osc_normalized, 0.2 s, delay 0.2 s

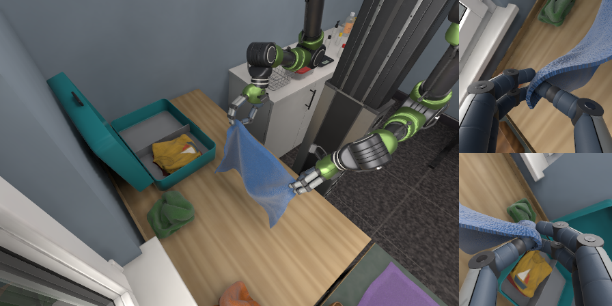R 406 -147 381, 80 10 -59, 57 -43 70, 0, tips 0 -5 141, 12 9 145, -12 6 144. L 384 133 310, 72 -28 -64, -68 -47 -56, 0, tips 0 5 141, 12 -8 144, -12 -6 144. Base. Camera 803 308 942, -41 -49 -77, -79 61 3

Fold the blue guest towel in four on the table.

[-0.084, -0.032, -0.071, -0.016, 0.054, 0.000, 1.00, 0.000, 0.000, 0.000, 0.000, 0.000, 0.000, 0.000, 0.000, 0.000, -0.049, 0.068, 0.045, 0.102, -0.003, 0.034, 1.00, 0.000, 0.000, 0.000, 0.000, 0.000, 0.000, 0.000, 0.000, 0.000, 0.000, 0.000, 0.000]
